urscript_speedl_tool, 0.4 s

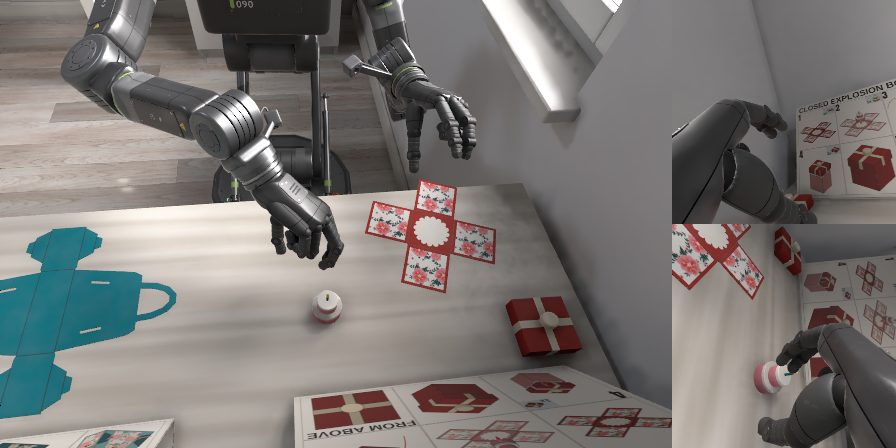R -20 555 315, -3 94 -34, 95 -8 -30, 57, tips 15 11 124, 24 83 126, 6 83 125, -10 40 66, -21 39 59. L 179 459 434, 10 50 -86, -43 80 41, 89, tips 15 5 125, 24 -99 125, 6 -99 125, -10 -40 66, -21 -39 60. Base. Camera 638, 5 83 55, 100 -6 0

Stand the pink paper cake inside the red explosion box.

speedl(in_tool([-0.036, 0.093, 0.082, -0.01, 0.00, 0.03]), a=5) # right
rq_move(104) # right
set_thumb([0.000, 0.000, 0.000]) # right
set_index([0.000, 0.000, 0.000]) # right
set_middle([0.000, 0.000, 0.000]) # right
set_ring([0.000, 0.000, 0.000]) # right
set_little([0.000, 0.000, 0.000]) # right
speedl(in_tool([-0.002, 0.000, 0.001, 0.00, 0.00, 0.00]), a=5) # left
rq_move(18) # left
set_thumb([0.000, 0.000, 0.000]) # left
set_index([0.000, 0.000, 0.000]) # left
set_middle([0.000, 0.000, 0.000]) # left
set_ring([0.000, 0.000, 0.000]) # left
set_little([0.000, 0.000, 0.000]) # left
set_base([0.000, 0.000, 0.000])
